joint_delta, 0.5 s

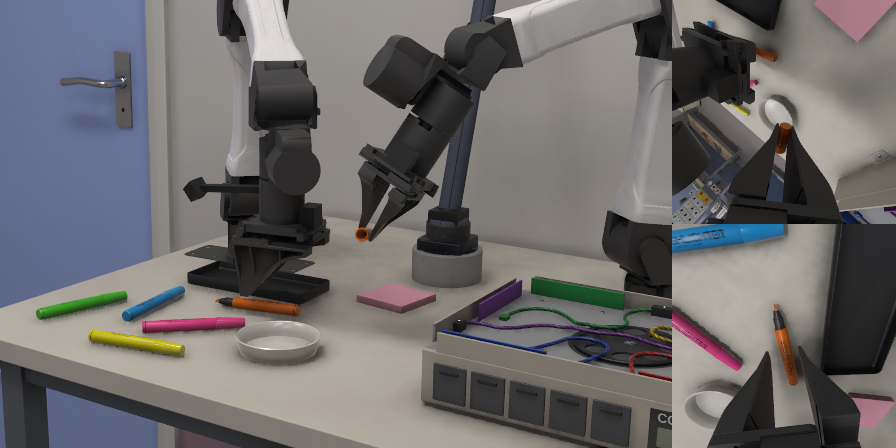R joints 43 4 120 56 90 -56, 267 -159 36, -1 -1 -100, -99 -16 1, 34. L joints 47 -7 115 39 86 59, 264 11 130, 31 -44 -84, -12 86 -49, 13. Camera 1412 605 452, -85 -47 -24, -49 87 1

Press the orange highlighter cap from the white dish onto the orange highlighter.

R506511518469500501499 L500500500500500500490
